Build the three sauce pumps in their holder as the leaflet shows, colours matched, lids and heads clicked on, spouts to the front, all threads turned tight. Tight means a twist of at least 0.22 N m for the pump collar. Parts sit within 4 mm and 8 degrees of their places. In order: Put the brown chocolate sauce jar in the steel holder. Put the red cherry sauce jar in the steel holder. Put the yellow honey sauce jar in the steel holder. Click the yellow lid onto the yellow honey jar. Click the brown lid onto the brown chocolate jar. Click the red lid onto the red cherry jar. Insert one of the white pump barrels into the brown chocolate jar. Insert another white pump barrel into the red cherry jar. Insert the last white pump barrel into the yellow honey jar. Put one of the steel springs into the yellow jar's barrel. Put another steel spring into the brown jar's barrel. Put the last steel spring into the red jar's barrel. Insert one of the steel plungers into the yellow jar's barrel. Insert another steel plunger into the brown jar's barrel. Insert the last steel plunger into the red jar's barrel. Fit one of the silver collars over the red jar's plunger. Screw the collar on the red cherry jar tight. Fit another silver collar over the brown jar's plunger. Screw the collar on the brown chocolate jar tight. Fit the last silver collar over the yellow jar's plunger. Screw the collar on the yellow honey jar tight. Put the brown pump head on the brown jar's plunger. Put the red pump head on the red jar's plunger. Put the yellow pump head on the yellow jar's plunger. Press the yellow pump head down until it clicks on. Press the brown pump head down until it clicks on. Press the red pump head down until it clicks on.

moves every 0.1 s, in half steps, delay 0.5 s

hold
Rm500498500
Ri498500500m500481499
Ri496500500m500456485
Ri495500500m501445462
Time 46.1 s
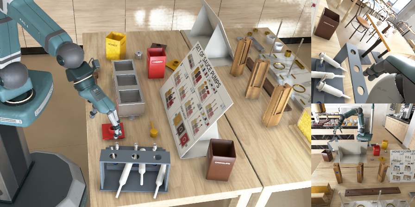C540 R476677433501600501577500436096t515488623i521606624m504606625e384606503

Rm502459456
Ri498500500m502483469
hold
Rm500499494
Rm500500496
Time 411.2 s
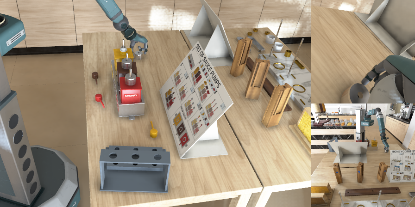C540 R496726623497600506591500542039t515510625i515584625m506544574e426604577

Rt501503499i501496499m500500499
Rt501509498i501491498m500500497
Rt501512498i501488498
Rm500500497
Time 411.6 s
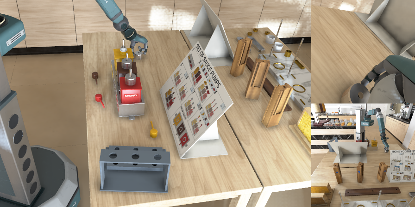C540 R497726623497600506591500542031t514515625i515578625m506544574e426605577

Rt500513498i501487498m500500497
Rm500500497
Rm500500497
R499496498m500500497
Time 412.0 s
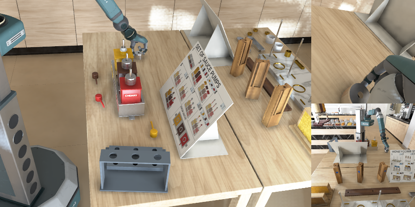C540 R497726623497600506591500542024t515519624i515574625m506544572e426605577

R500484500
R500466497t502513498m500500497
R499440493
R496416485500502500500
R491400474500504500500t501513497m500501498
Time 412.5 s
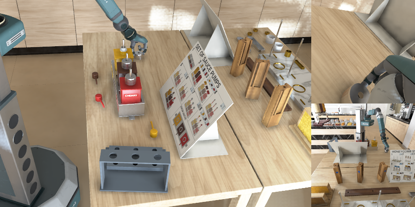C540 R497726623497600506591500542024t515519624i515573625m506544568e426605577

R485398460500504500500
R482400450498506501500
R477406441500508503500
R475410433500510503500
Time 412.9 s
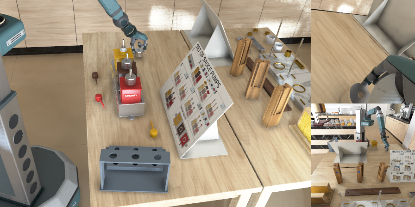C540 R496719623497600506591500542024t515519624i515573625m506544565e425599576

R473416428498510501500
R474420423498510501500
R471424419498512501500
R470428415498514501500
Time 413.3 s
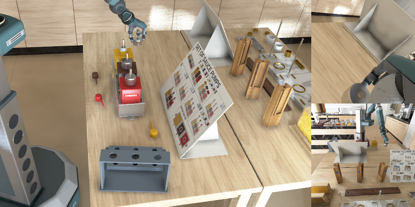C540 R494699616498600506592499539024t515520624i515573625m506545563e419580570

R469434411498514501500
R470450415498514501500
R474470423498512501500
R484502443498510501500
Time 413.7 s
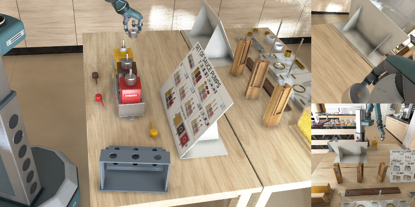C540 R488681601498600507595500532024t515520624i515573625m506545563e410563561

R492524465
R497524484
Rt500513498i502486497
hold
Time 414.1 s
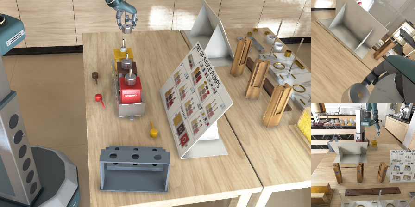C540 R482668584499600507597500523024t515520624i515573625m506545563e399552551

hold
R502518499502502499500
R500536500
R500546500
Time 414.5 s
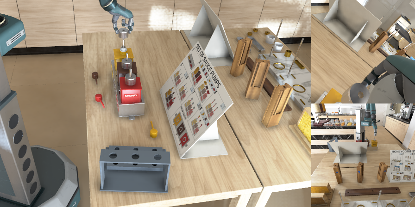C540 R479670576499600507598500519024t515520624i515573625m506545563e398551548

R500546500500502500500
R500538500
R500530500
R500526500500500500500
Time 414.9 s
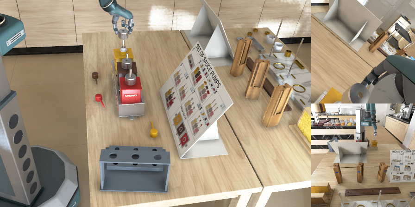C540 R479671576499600507598500518024t515519624i515573625m506545563e399551548

R500528500
R500530500
R500526500
R499516498
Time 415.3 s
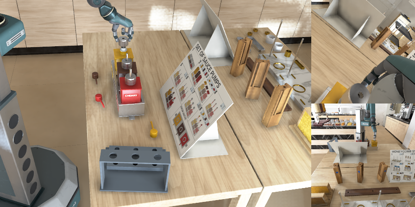C540 R479681576499600508598500517024t515519624i515573625m506545563e405556550

hold
hold
hold
Rt500504499i500497499m500500501
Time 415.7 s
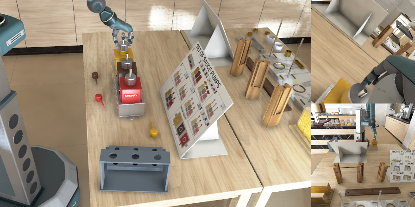C540 R480686576499600508598500517024t515519624i515573625m506545563e408559551

R498500501t500496500i500504500m500500502
Rt498495500i502504500m500500503
Rt491497500i509502500m500500503
Rt484503500i516497500
Rt481508500i518492500m500500502
Rt487510500i512491500
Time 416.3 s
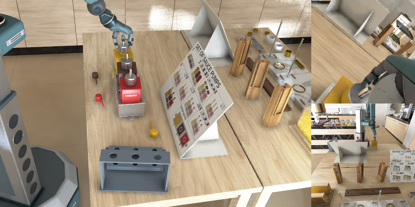C540 R479688576499600508598500517025t514519624i515574625m506545563e410560551

Rt496510500i503491500m500500502
Rt505511500i497490499
Rt508511500i494490498
Rt509507500
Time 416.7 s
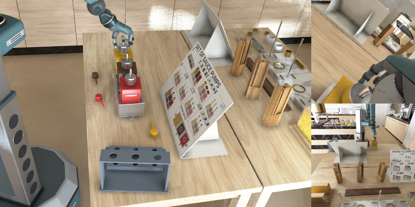C540 R479688576499600508598500517029t506516624i524576625m506545566e410560551

Rt509505500i494493498
Rt510504500i492494498
Rt512504500i491495498
Rt513505499i490495498m500500501
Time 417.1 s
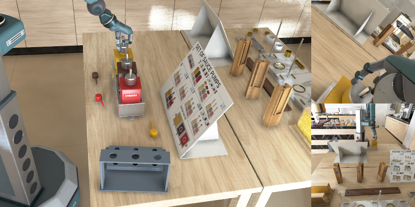C540 R479688576499600508598500517014t494526624i535566625m506545568e410560551

Rt514506499i490495498
Rt514508498i490493498
Rt513509498i492492498
Rt510510498
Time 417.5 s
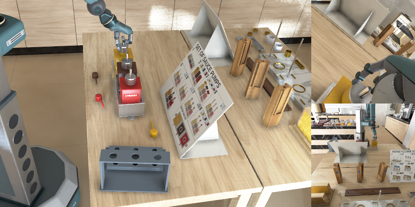C540 R479688576499600508598500517015t497525624i532567625m506545569e410560551

Rt505500500i497501500
Rt502497500i498504500
R500500500t501496500i499504500
Rt494497500i505503500
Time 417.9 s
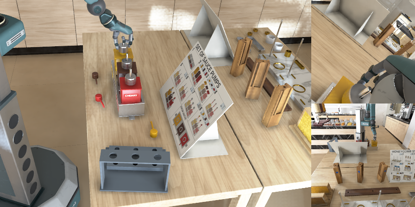C540 R479688576499600508598499517024t508520625i520572625m506545570e410560552

Rt486501500i514499500
Rt480506500i520494500
Rt482509499i517491500
Rt491510499i508491499
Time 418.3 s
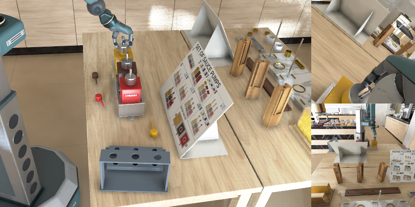C540 R479688576499600508598499517027t516518625i514575625m506545570e410560551

Rt501511500i499490499
Rt506511500i494489498
Rt509508501
Ri495493499
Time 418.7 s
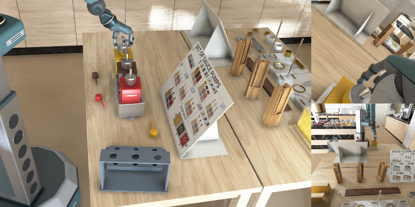C540 R479688576499600508598500517028t503517625i527575625m506545570e410560551

Rt510506500i494494498
Rt511505499i492495498
Rt513505499i490496498
Rt514506499i489495498
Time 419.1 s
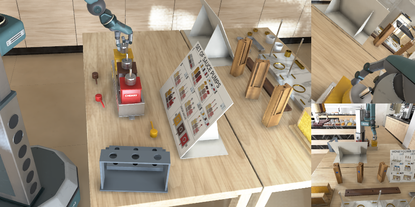C540 R479688576499600508598500517014t495526624i534565625m506545570e410560551

Rt514507499i489494498
Rt513509498i491492498
Rt511510498i494491499
Rt505501499i496500500
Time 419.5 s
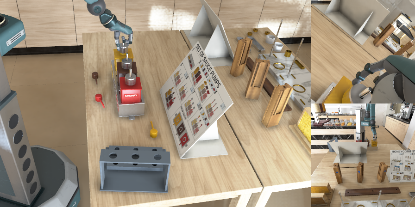C540 R479688576499600508598500517017t498524624i531567625m506545570e410560551

Rt503498500i498502500
Rt501496500i499504500
Rt497497500i502503500
Rt489499500i510500500
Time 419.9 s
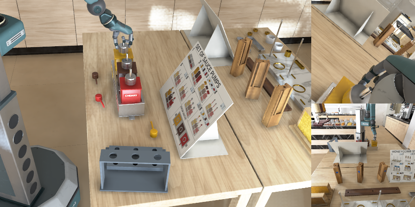C540 R480688576499600508598500517025t511519625i518572625m506545570e410560552

R500502500t481504500i518496500
Rt480509499i519492499
Rt487510499i512491499
Rt497511500i502491499
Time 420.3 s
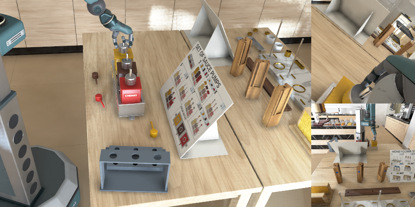C540 R479688576499600508598500517028t517517625i514576625m506545570e410560552

Rt505511500i496490499
Rt508511500i494490498
Rt509506501i495493499
Ri494494499
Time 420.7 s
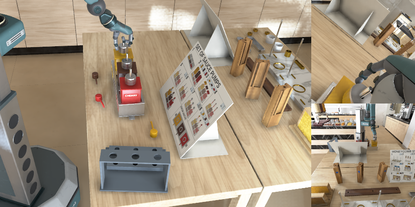C540 R479689576499600508598500517025t499518625i532573625m506545570e410560552

Rt510504500i492495498
Rt512504499i491495498
Rt513505499i490495498
Rt514506498i490495498
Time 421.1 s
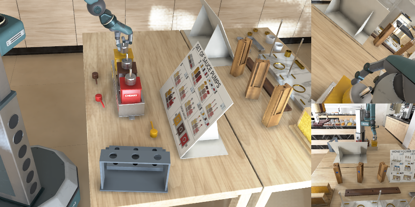C540 R479689576499600508598500517012t495527624i534565625m506545570e410560552

Rt514508498i491494498
Rt513509498i493492498
Ri496491499
Rt505499500i497502500
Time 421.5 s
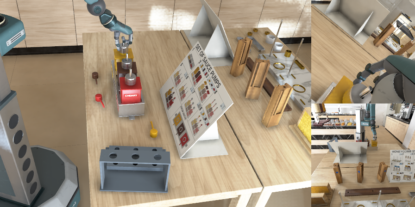C540 R479689576499600508598500517018t499523625i529568625m506545570e410560552

Rt502496500i498504500
Rt500496500i499504500
Rt493497500i507502500
Rt484502500i515498500
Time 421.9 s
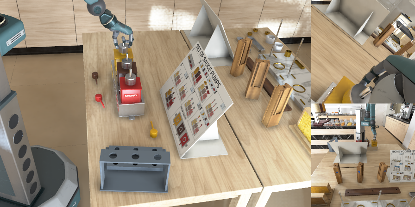C540 R480689576499600508598499517024t512519624i517572625m506545570e410560552

Rt480507500i520493500
Rt484510500i515491500
Rt493510500i506491500
Rt502511500i498490499
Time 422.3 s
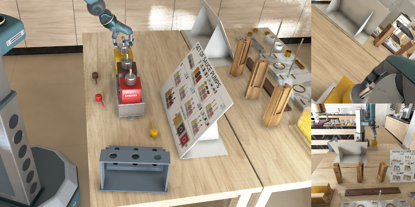C540 R479689576499600508598500517029t516516624i514576625m506545570e410560552

Rt507511500i494489498
Rt509508500i495492498
Rt509506500i495493498
Rt510505500i493495498
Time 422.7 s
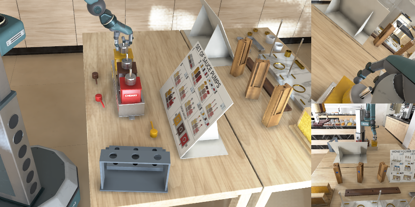C540 R479689576499600508598500517023t496520625i534571625m506545570e410560552

Rt511505500i492495498
Rt512505499i490496498
Rt514506499i490495498
Rt514507498i490494498
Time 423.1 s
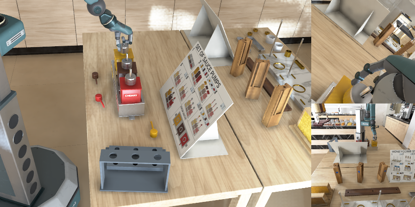C540 R479689576499600508598500517013t496526624i534565625m506545570e410560552

Rt512509498i491492498
Rt510510498
Rt504500500i496500500
Rt502497500i498503500
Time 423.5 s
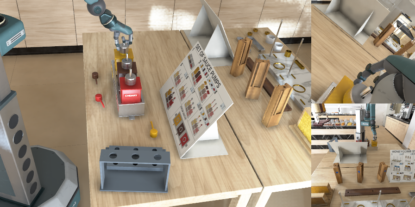C540 R479689576499600508598500517020t501522625i528569625m506545570e410560552

Rt501495500i499504500
Rt495496500i503502500
Rt487499500i512499500
Rt480505500i519494500
